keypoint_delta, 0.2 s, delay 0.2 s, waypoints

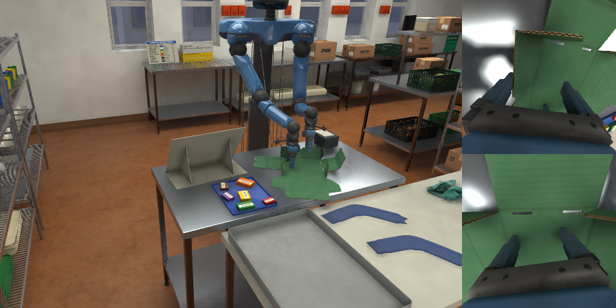R 365 912 1835, 0 100 0, -5 0 100, 82. L 488 866 1928, -3 97 -26, -10 -26 -96, 94. Base. Camera 927, 1 42 91, 100 -2 0

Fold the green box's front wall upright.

R499514503499501495499500504 L499488479500501503499499495 B500500500
